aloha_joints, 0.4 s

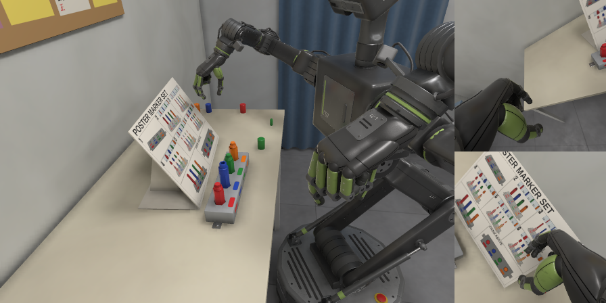R joints 117 72 -89 122 86 -82 45, 426 -277 215, 0 -1 -100, 99 11 0, 43, tips 15 18 124, 24 75 125, 6 76 126, -10 41 66, -22 39 60. L joints 130 88 -79 108 98 -102 17, 339 430 301, 0 0 -100, -100 9 0, 27, tips 15 -17 125, 15 -75 125, 6 -44 74, -10 -41 66, -21 -39 59. Torso joints 278. Base. Camera 544 728 599, -13 -84 -53, -98 20 -8
[2.275, 1.542, -1.387, 1.892, 1.704, -1.785, 0.305, 0.28, 0.015, -0.017, 0.125, 0.015, -0.075, 0.125, 0.006, -0.044, 0.074, -0.010, -0.041, 0.066, -0.021, -0.039, 0.059, 2.050, 1.250, -1.551, 2.122, 1.492, -1.436, 0.783, 0.45, 0.015, 0.018, 0.124, 0.024, 0.075, 0.125, 0.006, 0.076, 0.126, -0.010, 0.041, 0.066, -0.022, 0.039, 0.060, 0.278, 0.000, 0.000, 0.000]

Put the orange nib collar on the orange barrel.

[2.275, 1.541, -1.387, 1.892, 1.704, -1.785, 0.305, 0.28, 0.015, -0.017, 0.125, 0.015, -0.076, 0.125, 0.006, -0.044, 0.074, -0.010, -0.041, 0.065, -0.021, -0.039, 0.059, 1.964, 1.433, -1.541, 1.964, 1.507, -1.348, 0.428, 0.45, 0.014, 0.018, 0.124, 0.024, 0.075, 0.125, 0.006, 0.076, 0.126, -0.010, 0.041, 0.066, -0.021, 0.039, 0.060, 0.278, 0.000, 0.000, 0.000]
